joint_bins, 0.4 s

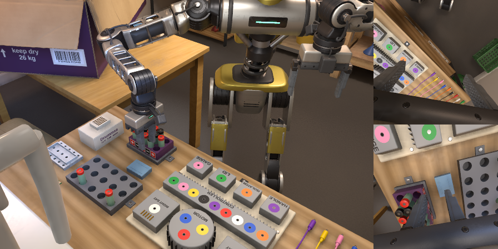R joints 45 69 -48 108 -105 93 -22, 398 -351 120, 0 0 -100, 82 -57 0, 34. L joints 111 33 -89 105 110 -97 74, 391 99 322, 0 0 -100, 0 100 0, 110. Torso joints 420. Base. Camera 1165 -178 797, -79 -5 -62, -8 100 1

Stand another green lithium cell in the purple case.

162 85 122 35 110 137 73 78 128 128 128 128 128 128 128 255 128 128 128 128
